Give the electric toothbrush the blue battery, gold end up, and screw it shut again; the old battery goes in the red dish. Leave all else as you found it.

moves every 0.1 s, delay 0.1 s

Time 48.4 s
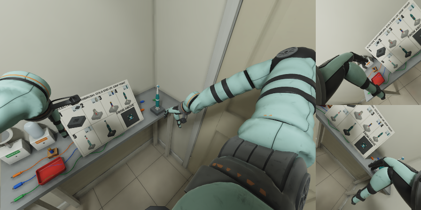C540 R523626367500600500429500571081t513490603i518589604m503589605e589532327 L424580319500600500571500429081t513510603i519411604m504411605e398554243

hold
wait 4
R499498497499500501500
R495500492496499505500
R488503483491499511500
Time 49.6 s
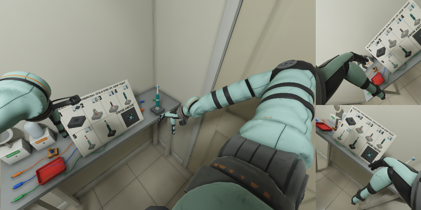C540 R509627355465591478429489570081t513490603i518589604m503589605e595548326 L424580319500600500571500429081t513510603i520411604m505411605e398555243

R444472489489511550500e498559501
R447470503491521549500e486559505
R455479515490530542500e477563505
R463497518487535530500e468564504
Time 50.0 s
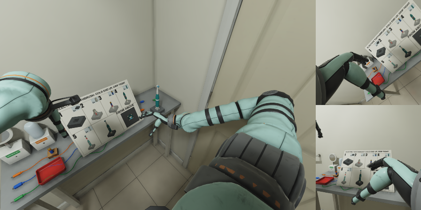C540 R484614354411541482465462586081t513490603i518589604m503590605e591575327 L424580319500600500571500429081t513510603i520411604m505411605e398555243

R468516513483536517500e461557503
R471531502480532504500e456548503
R473539490479525494500e456538502
R476540481481517489500e460529502
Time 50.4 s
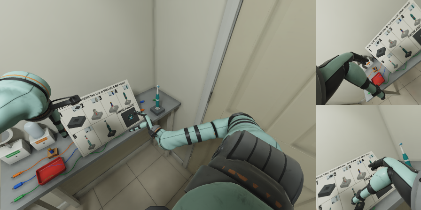C540 R470623359405523521518483597081t513490603i518589604m503590605e574596328 L424580319500600500571500429081t513510603i520411604m505411605e398555243

R481533477484510488500e468519501
R488522481489505491500e479511501
R494509490495502495500
R499501496
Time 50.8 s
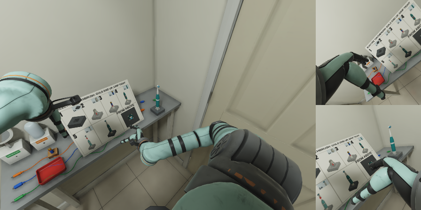C540 R464636352413541527530500595081t513490603i518589604m503590605e564602328 L424580319500600500571500429081t513510603i520411604m505411605e399555243

hold
hold
hold
hold
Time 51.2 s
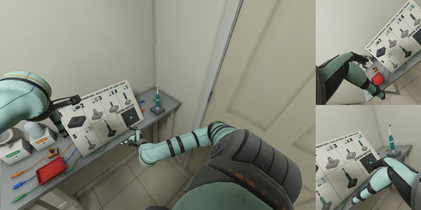C540 R463636352413542527530500595081t513490603i518589604m503590605e564602329 L424580319500600500571500429081t513510603i520411604m505411605e398555243

hold
R500497497
R500497497
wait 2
L496505499501504499500
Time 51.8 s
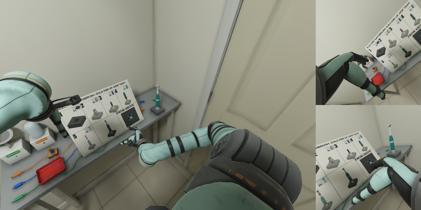C540 R463636352413542527530500595081t513490603i518589604m503590605e564602328 L424580319500600500571500429081t513510603i520411604m505411605e398555243

L491513500501509498500
L486520500502514497500
L483525500503517496500
L482527500503518496500
